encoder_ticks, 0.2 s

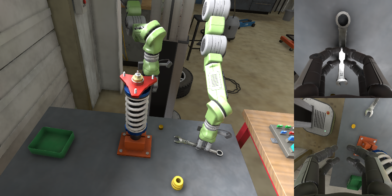R joints -24 -20 56 75 123 144 128, 419 -45 223, 0 0 -100, 95 32 0, 21, tips 18 -20 146, 18 17 145, -18 17 145, -18 -17 145. L joints 6 19 14 40 155 87 -42, 539 243 16, 0 0 -100, 98 -20 0, 4, tips 18 6 144, 18 -14 145, -18 -15 145, -18 9 145. Torso joints 827. Base. Camera 1073 21 726, -75 -8 -65, -16 98 6
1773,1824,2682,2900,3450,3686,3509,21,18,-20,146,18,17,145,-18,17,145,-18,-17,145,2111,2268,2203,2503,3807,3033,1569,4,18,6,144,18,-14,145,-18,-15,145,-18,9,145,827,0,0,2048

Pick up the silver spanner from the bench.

1772,1821,2683,2903,3450,3686,3509,28,18,-22,147,18,22,147,-18,22,147,-18,-22,147,2114,2227,2252,2545,3784,3100,1539,0,18,-17,130,18,22,122,-18,22,123,-18,-27,121,827,0,0,2048
